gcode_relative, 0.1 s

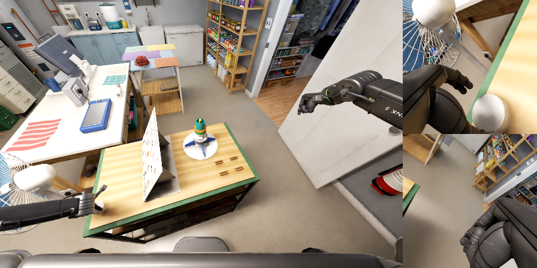R 573 -419 389, 0 0 -100, 100 0 0, 0, tips 18 37 67, 14 40 105, 5 37 62, -9 34 56, -19 32 50. L 288 504 66, 0 0 -100, -23 -97 0, 68, tips 13 1 104, 20 -79 105, 5 -79 105, -8 -34 55, -18 -33 50. Base. Head 0 49. Camera 131 0 758, 66 0 -75, 0 -100 0

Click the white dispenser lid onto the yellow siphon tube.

T2 G91 G1 X1.4 Y-0.5 Z-2.7 A0.0 B0.0 C0.0 S67.7
